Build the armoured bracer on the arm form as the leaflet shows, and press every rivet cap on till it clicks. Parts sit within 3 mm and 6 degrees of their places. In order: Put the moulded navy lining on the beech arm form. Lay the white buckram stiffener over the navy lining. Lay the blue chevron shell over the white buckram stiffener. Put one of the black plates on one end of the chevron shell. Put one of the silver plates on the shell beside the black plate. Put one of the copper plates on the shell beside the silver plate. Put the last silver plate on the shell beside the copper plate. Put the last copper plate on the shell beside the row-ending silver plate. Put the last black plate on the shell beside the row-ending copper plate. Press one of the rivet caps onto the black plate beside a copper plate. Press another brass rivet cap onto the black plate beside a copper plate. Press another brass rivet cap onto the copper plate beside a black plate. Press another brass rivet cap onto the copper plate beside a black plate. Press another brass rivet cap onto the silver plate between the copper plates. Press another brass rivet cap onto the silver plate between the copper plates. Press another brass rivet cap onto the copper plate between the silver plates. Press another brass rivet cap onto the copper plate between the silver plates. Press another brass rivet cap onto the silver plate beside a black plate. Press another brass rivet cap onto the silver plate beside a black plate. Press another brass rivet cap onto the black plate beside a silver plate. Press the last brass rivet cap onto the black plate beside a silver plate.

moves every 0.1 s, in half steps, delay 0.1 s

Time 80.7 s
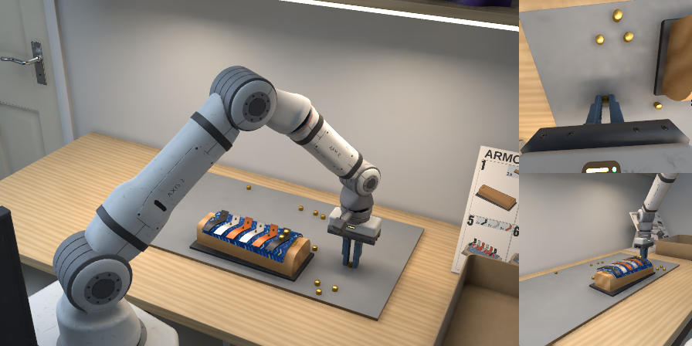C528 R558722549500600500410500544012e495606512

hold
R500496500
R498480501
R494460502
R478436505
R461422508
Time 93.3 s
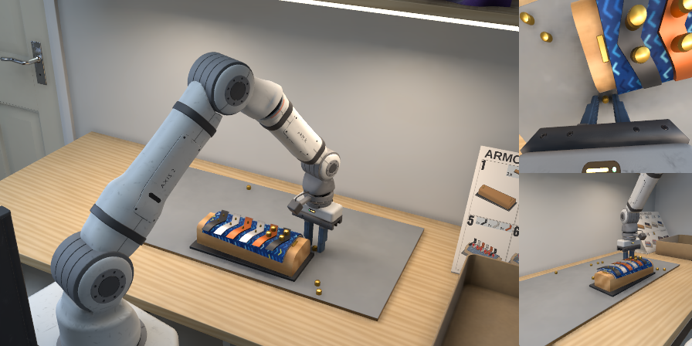C528 R538722566500600500419500559025e485602520

hold
hold
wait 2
R500496500
R500482500
R500462500
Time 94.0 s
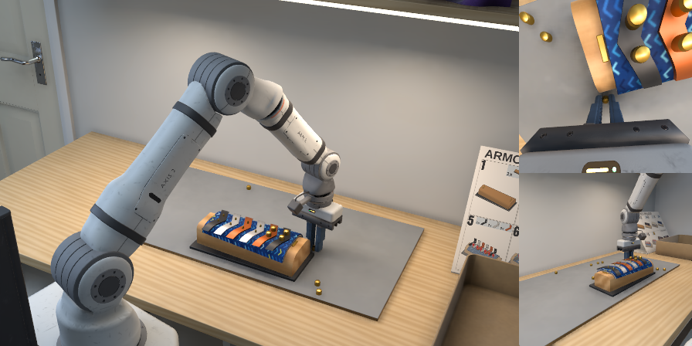C528 R538722566500600500419500559012e485602521

R499436498
R496418501
R480412498500498500500
R459422497498494501500
R429450495498490501500
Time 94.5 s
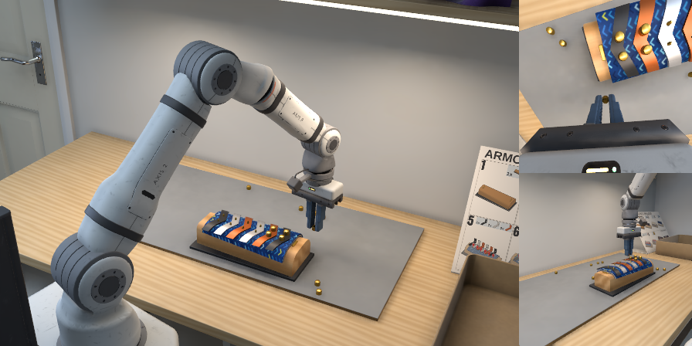C528 R536705565500600501419500558012e478594515

R407478492498486501500
R397494492500484500500
R401500491500484500500
R421504494501488502500
R445506495500492503500
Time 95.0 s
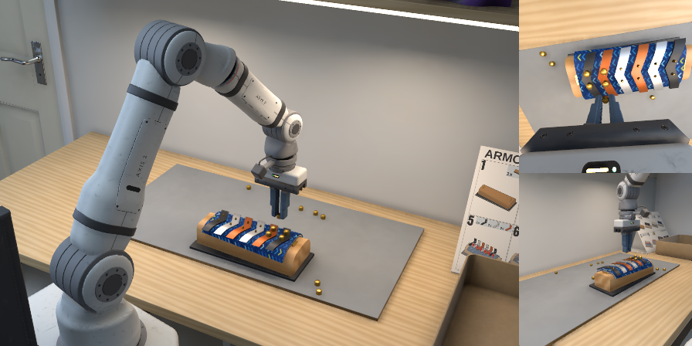C528 R516699564500600500413500549012e463584509

R468506498
R482508499500498500500
R492506499500498500500
hold
hold
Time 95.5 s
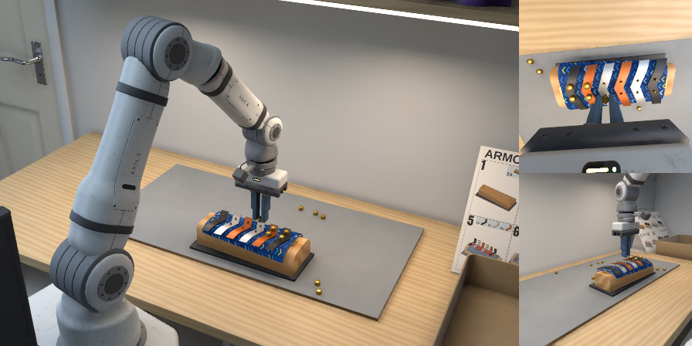C528 R504701563500600500410500544012e460582509

hold
hold
R502506499
R502514499
R502520499
R500518500
